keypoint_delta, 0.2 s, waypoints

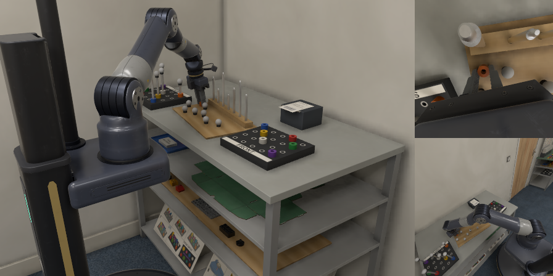R -37 530 1657, 15 99 8, 54 -1 -84, 25. Base. Camera 556, -1 39 92, 100 2 0

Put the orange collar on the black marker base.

R500500500505500491494500508 B500500500
